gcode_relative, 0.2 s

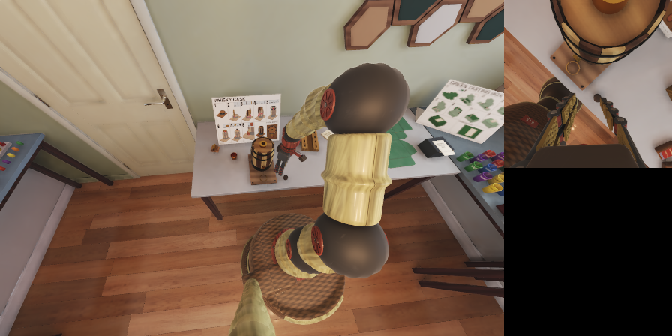R 434 -102 153, -1 1 -100, 63 -78 -1, 51. Base. Camera 40 173 942, 48 -13 -87, -26 -97 0

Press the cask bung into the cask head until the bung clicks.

G91 G1 X-3.6 Y-26.2 Z-38.0 A-0.1 B0.1 C8.2 S51.1
